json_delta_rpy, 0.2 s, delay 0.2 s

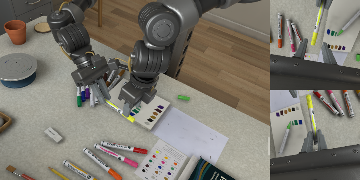R 625 89 84, 6 61 -79, 100 -9 1, 13. L 634 195 120, -1 -14 -99, -100 9 0, 40. Camera 1046 398 660, -63 -31 -71, -54 84 11

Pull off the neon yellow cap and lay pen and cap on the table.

{"right": {"position": {"x": 0.0, "y": 0.1, "z": 0.0}, "grip": 0.00}, "left": {"position": {"x": -0.7, "y": 0.0, "z": -1.2}}}
